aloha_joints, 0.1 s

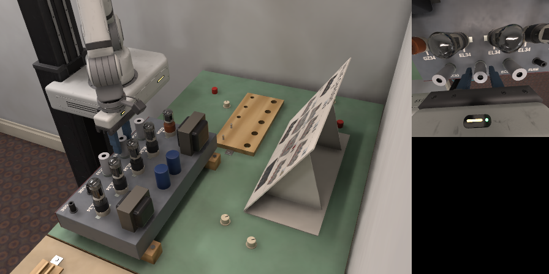R joints 51 17 138 0 25 -50, 280 -268 132, 1 0 -100, -1 -100 0, 39. Torso joints 534. Base. Camera 861 -896 795, -36 69 -62, 90 42 -6
[0.885, 0.303, 2.404, 0.008, 0.429, -0.880, 0.35, 0.534, 0.000, 0.000, 0.000]

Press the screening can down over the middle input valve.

[0.885, 0.303, 2.404, 0.008, 0.430, -0.880, 0.36, 0.534, 0.000, 0.000, 0.000]
